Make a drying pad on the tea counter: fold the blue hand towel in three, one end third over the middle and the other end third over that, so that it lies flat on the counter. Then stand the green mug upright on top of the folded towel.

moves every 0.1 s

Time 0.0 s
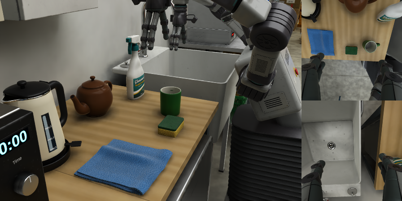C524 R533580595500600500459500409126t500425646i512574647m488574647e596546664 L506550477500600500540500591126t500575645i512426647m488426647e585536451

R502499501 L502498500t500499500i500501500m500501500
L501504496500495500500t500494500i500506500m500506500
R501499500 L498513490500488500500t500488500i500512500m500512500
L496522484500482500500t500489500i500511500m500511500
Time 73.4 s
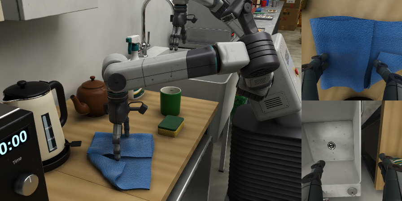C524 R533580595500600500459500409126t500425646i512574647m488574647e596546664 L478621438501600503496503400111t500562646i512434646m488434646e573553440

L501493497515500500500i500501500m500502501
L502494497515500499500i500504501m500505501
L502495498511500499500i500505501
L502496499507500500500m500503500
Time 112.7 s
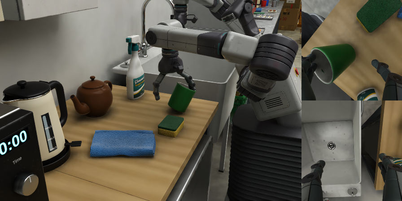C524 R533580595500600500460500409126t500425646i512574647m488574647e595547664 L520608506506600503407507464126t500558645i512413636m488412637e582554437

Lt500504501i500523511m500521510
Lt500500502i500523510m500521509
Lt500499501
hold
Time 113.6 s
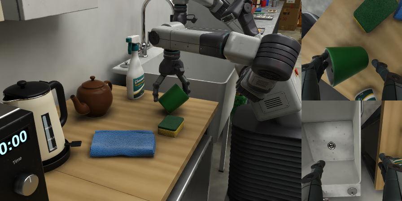C524 R533580595500600500459500409126t500425646i512574647m488574647e596546664 L519609505500600500407500464107t500558647i512435647m488434647e584553436

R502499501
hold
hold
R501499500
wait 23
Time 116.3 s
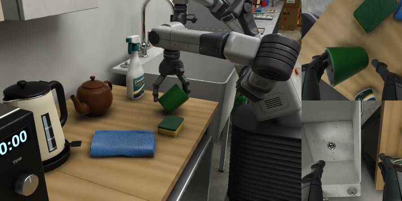C524 R533580595500600500460500409126t500425646i512574647m488574647e596546664 L519610505500600500407500464107t500558647i512435647m488434647e584553436

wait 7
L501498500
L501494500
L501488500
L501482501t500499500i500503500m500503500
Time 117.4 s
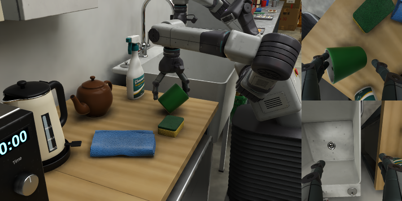C524 R533580595500600500460500409126t500425646i512574647m488574647e596546664 L519607505499600500407499464105t500558647i512437648m488435648e585553437

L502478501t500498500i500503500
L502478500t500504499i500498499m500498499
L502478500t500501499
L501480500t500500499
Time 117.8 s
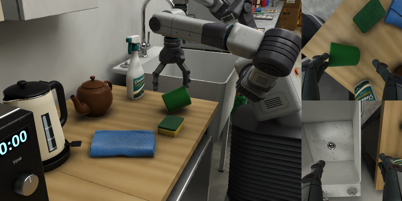C524 R533580595500600500460500409126t500425646i512574647m488574647e596546664 L519597505499600500407499464107t500559646i512437647m488435647e586550438

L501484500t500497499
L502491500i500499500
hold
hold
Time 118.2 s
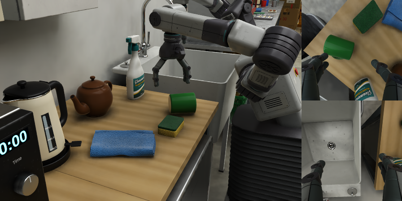C524 R533580595500600500460500409126t500425646i512574647m488574647e596546664 L519595505499600500407499464105t500557645i512435647m488435647e586549439

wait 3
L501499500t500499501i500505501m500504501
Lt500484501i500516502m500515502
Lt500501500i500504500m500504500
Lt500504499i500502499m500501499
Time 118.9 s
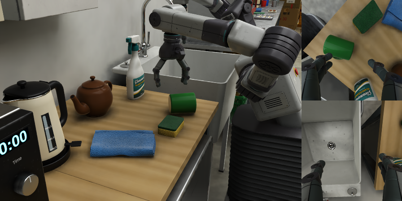C524 R533580595500600500460500409126t500425646i512574647m488574647e596546664 L519595505499600500407499464091t500551646i512444648m488443648e586549439

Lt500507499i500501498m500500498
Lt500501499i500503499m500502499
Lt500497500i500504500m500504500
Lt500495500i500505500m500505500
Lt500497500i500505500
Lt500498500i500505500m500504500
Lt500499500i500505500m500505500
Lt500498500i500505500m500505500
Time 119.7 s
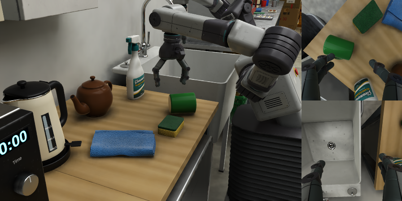C524 R533580595500600500460500409126t500425646i512574647m488574647e596546664 L519595505499600500407499464083t500551645i512453646m488450647e586549439

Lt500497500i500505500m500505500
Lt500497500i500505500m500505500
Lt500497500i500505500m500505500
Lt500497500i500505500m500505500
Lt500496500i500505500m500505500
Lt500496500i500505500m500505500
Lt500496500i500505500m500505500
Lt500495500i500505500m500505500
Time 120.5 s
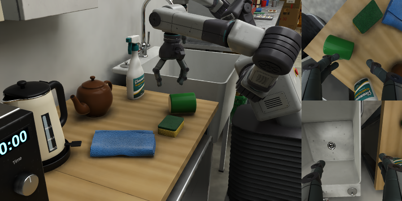C524 R533580595500600500460500409126t500425646i512574647m488574647e596546664 L519595505499600500407499464065t500544645i512464646m488461647e586549439

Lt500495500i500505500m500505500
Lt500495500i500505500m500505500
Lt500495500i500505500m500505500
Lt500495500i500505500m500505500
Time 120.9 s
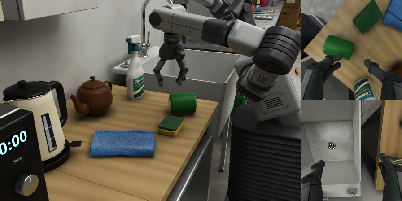C524 R533580595500600500460500409126t500425646i512574647m488574647e596546664 L519595505499600500407499464053t500538645i512469647m488467647e586549439

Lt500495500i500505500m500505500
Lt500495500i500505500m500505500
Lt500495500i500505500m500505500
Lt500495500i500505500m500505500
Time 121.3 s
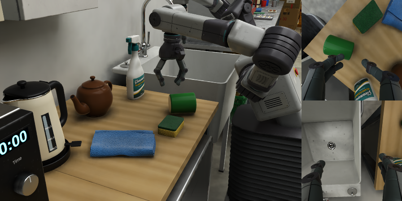C524 R533580595500600500460500409126t500425646i512574647m488574647e596546664 L519595505499600500407499464041t500532645i512475647m488472647e586549439

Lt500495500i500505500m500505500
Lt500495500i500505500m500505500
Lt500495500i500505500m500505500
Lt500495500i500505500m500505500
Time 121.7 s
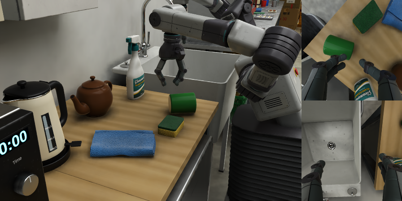C524 R533580595500600500460500409126t500425646i512574647m488574647e596546664 L519595505499600500407499464031t500527645i512480647m488477647e586549439

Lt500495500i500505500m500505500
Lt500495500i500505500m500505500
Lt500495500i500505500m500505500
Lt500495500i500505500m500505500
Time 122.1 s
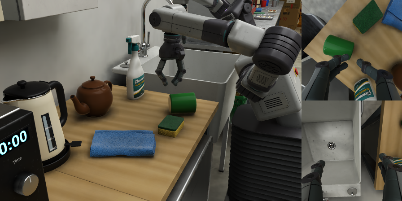C524 R533580595500600500460500409126t500425646i512574647m488574647e596546664 L519595505499600500407499464018t500520645i512487647m488484647e586549439

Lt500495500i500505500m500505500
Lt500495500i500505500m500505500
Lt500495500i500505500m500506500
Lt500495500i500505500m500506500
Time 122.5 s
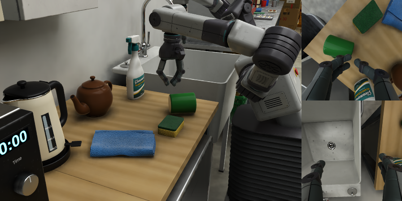C524 R533580595500600500460500409126t500425646i512574647m488574647e596546664 L519595505499600500407499464006t500514645i512492647m488490647e586549439

Lt500495500m500506500
L502498500500499500500t500502500i500494500m500496500
L505499500501493501500t500509500i500487500m500489500
L509501501502486503500t500514500i500482500m500483500
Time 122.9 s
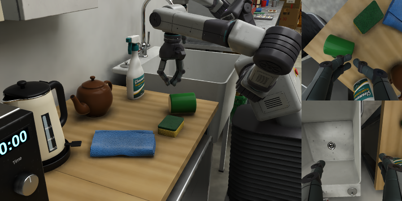C524 R533580595500600500460500409126t500425646i512574647m488574647e596546664 L519595505499600501409499460007t500514645i512490647m488489647e587549439

L510501501502483504500t500517500i500481500m500481500
L510501501502483504500t500518500i500481500m500481500
L510501502502483504500t500518500i500481500m500481500
L510501502502483503500t500518500i500481500m500481500e508503497
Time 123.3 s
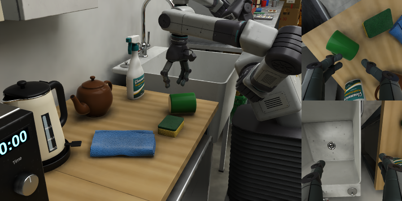C524 R533580595500600500460500409126t500425646i512574647m488574647e596546664 L523596506492600503422496438051t500535646i512467647m488467647e595549438

L510501501503483503500t500518500i500481500m500481500e503509493
L510501501503483503500t500518500i500482500m500481500e506505496
L510500501502483504500t500516499i500484499m500484499e511499500
L510501501502483504500e508502499
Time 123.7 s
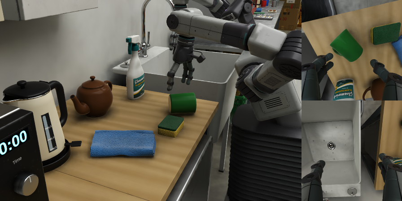C524 R533580594500600500460500409126t500425646i512574647m488574647e596546664 L527597506486599504441495419095t500557646i512445647m488444647e600551436

L510501502502483504500t500505500e504506496
L510501502502484503500i500498500e505504498
L510501501502483503500e505503498
L510501501502483504500e502506496
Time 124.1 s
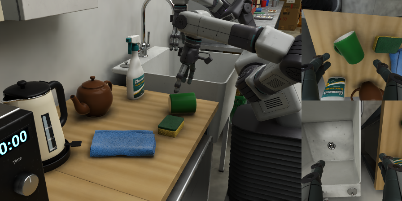C524 R533580595500600500460500409126t500425646i512574647m488574647e595547664 L530599507480598502464495407105t500562646i512439646m488440646e604554435

L510501501502483504500e499507495
L511502502502483503500e498506496
L510501502502483503500e503501500
Re500499499 L510501502503483504500e503501500
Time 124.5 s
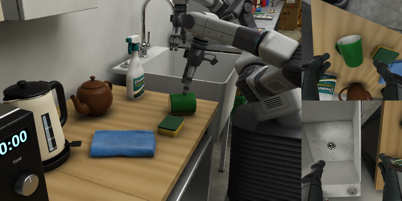C524 R533580595500600500460500409126t500425646i512574647m488574647e595547664 L534600507475597500489497401105t500562646i512439647m488440646e606557433

L510501502503483504500e501502499
L509500501502485503500e502497501
L506500500501491502500
hold
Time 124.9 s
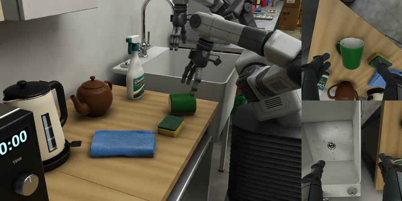C524 R533580595500600500460500409126t500425646i512574647m488574647e596546664 L537600508470595497510500401105t500562646i512439647m488440646e609558433

L502499500500499500500
hold
hold
L499507500
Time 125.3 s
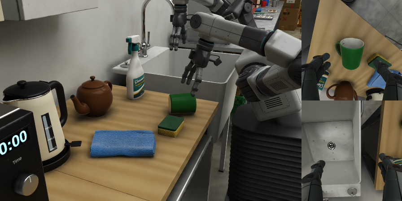C524 R533580595500600500460500409126t500425646i512574647m488574647e596546664 L537601508470595497511500401105t500562646i512439647m488440646e609558433

L495515500t500499500i500501500m500501500
L493521500
L492523500
L494522499
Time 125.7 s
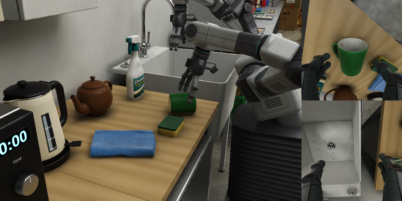C524 R533580595500600500460500409126t500425646i512574647m488574647e596546664 L534610507471595497511500401104t500561646i512440646m488440646e607558433

L495520499
L496516499
L497512500
L499506500
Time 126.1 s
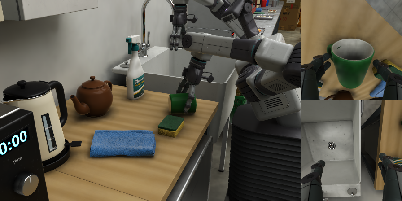C524 R533580595500600500460500409126t500425646i512574647m488574647e596546664 L531618507470595497511500401104t500561646i512440646m488440646e604557433

hold
hold
Lt500498500i500503500m500503500
Lt500496500i500505500m500506500
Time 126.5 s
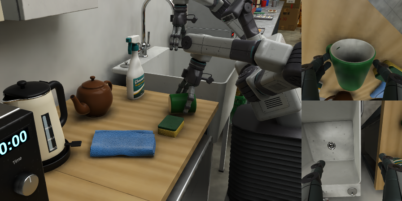C524 R533580595500600500460500409126t500425646i512574647m488574647e596546664 L531618507470595497511500401101t500560646i512441646m488442646e604557433

Lt500496500i500505500
Lt500496500i500505500m500506500
Li500505500m500506500
Lt500498500i500506500m500506500
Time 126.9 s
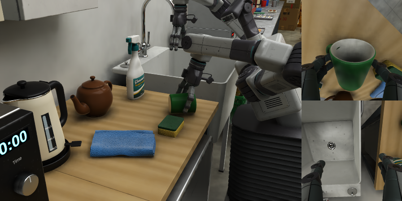C524 R533580595500600500460500409126t500425646i512574647m488574647e596546664 L531618507470595497511500401090t500556646i512448646m488449646e604558433

Lt500497500i500506500m500506500
Lt500496500i500506500m500506500
Lt500496500i500506500m500506500
Lt500496500i500505500m500505500
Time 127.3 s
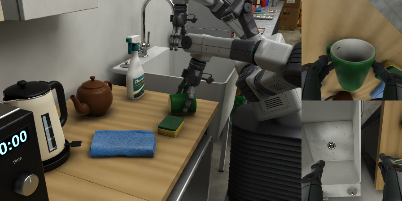C524 R533580595500600500460500409126t500425646i512574647m488574647e596546664 L531618507470595497511500401080t500552646i512455646m488455646e604558433

Lt500496500i500505500m500505500
Lt500495500i500505500m500500501
Lt500495500i500505500m500499500
Lt500501500i500501500m500501500
Lt500487499i500510499m500511499
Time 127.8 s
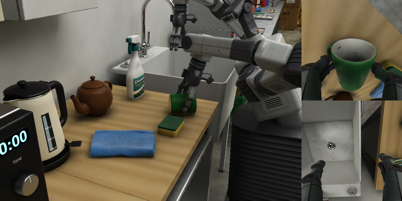C524 R533580595500600500460500409126t500425646i512574647m488574647e596546664 L531618507470595497511500401074t500549645i512458646m488457647e604558433

Lt500473496i500521497m500522497
L501497500t500463492i500528495m500528495
L501492500i500528494
L500486500t500463491i500531493m500531493
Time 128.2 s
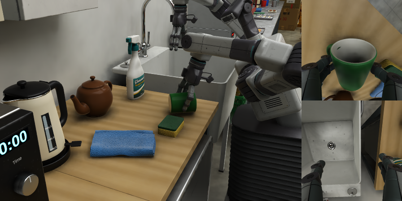C524 R533580595500600500460500409126t500425646i512574647m488574647e596546664 L531617507470595497511500401069t500545645i512460646m488459646e605557433

L499480500
L499476499e493499500
L499474499
L499476499
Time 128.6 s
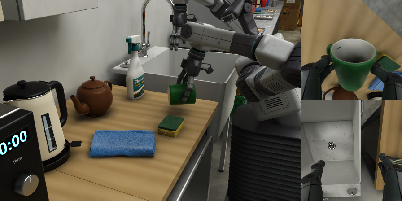C524 R533580595500600500460500409126t500425646i512574647m488574647e596546664 L530608507470595497511500401069t500545645i512460646m488459646e604557433

L499479500
L500481500
L501487500
hold
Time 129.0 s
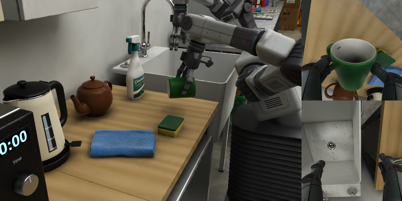C524 R533580595500600500460500409126t500425646i512574647m488574647e596546664 L529602506470595497511500401069t500545645i512460646m488459646e604556433

hold
hold
L495496495495506498500
L489493490490511496500
L486492488488513495500
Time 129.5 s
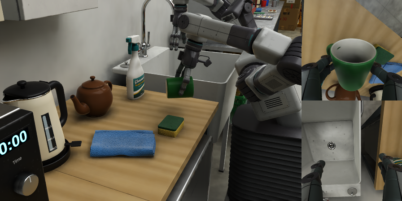C524 R533580595500600500460500409126t500425646i512574647m488574647e596546664 L527601505472596494505495400069t500545645i512460646m488459646e600554434

L487492488487513495500
L487492488487513495500
L487492488487513495500
L488492488488513495500
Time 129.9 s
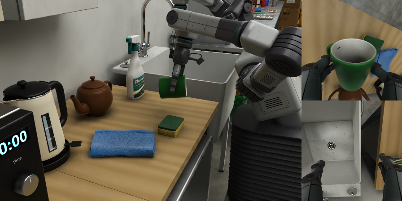C524 R533580595500600500460500409126t500425646i512574647m488574647e596546664 L521599499478596480484477404069t500545645i512460646m488458646e593549438

L488492488488513495500
L487492488487513496500
L487492488487513496500
L488492489488513495500
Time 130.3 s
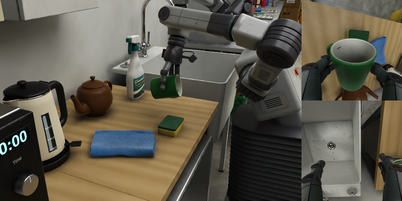C524 R533580595500600500460500409126t500425646i512574647m488574647e596546664 L514596492480592465461460417069t500545645i512460646m488458646e589545442

L488493488488513495500
L488493488487513495500
L488494488487513495500
L489495488488513496500
